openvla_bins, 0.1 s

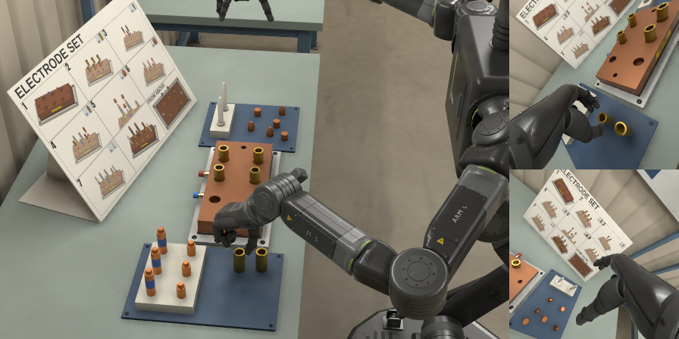R -21 -372 1869, 0 78 62, -99 -6 8, 96, tips 15 -12 123, 24 105 124, 6 106 125, -10 40 66, -22 39 59. L -33 154 1600, 0 78 62, 81 37 -46, 33, tips 15 -23 125, 24 -71 126, 6 -71 126, -10 -40 66, -21 -39 60. Base. Camera 1192, 0 -78 -62

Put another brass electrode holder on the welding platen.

128 128 128 128 128 128 255 128 128 128 128 128 128 128 128 128 128 128 128 128 128 128 129 132 132 128 128 128 87 128 128 128 128 128 128 128 128 128 128 128 128 128 128 128 128 128 128
